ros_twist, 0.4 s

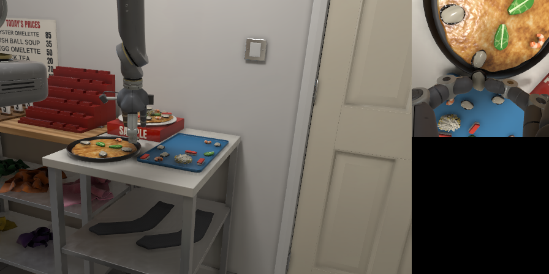R 501 -68 63, 12 7 -99, 84 52 14, 17, tips 0 -24 158, 30 113 166, 0 17 160, -30 114 166. Base. Camera -378 -673 379, 90 35 -27, 38 -92 6

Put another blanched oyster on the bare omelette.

twist: {linear: {x: -0.126, y: 0.159, z: -0.021}, angular: {x: 0.00, y: -0.01, z: 0.61}}
gripper: {position: 0.003}
thumb: {thumb_x: 0.000, thumb_y: 0.000, thumb_z: 0.000}
index: {index_x: 0.000, index_y: 0.000, index_z: 0.000}
middle: {middle_x: 0.000, middle_y: 0.000, middle_z: 0.000}
ring: {ring_x: 0.000, ring_y: 0.000, ring_z: 0.000}
cmd_vel: {linear: {x: 0.000, y: 0.000}, angular: {z: 0.000}}
